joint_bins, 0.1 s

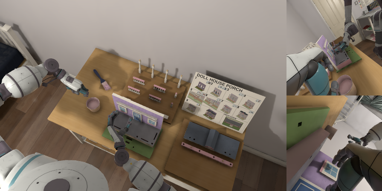R joints 25 31 -69 120 -60 -44 -8, 518 74 142, 99 -14 0, 14 99 0, 70, tips 22 12 153, 33 103 155, 9 103 155. L joints 73 71 -81 92 135 -66 -92, 564 361 174, -1 -26 -97, 5 96 -26, 19, tips 24 -30 133, 26 -86 135, 9 -54 93. Torso joints 554. Base. Camera 79 -208 1441, 42 15 -89, 32 -95 0

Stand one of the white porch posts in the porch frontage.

128 128 128 128 128 128 128 151 128 128 128 128 128 128 128 128 128 128 128 128 128 128 128 128 42 128 128 128 128 128 128 128 128 128 128 128 128 128
